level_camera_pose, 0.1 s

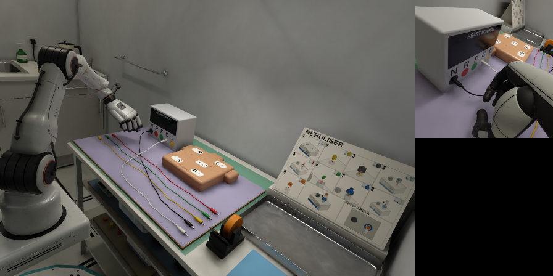R -332 555 1238, 15 95 28, 91 -2 -42, 7, tips 25 46 155, 25 88 157, 9 61 105, -14 57 94, -30 56 85. Base. Camera 1424, 7 39 92, 99 -16 0
R417639560515595528591498458007t500500500i500500500m500500500r500500500l500500500 B500500500

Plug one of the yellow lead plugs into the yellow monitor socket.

R412639557511595531596497473007i500500501
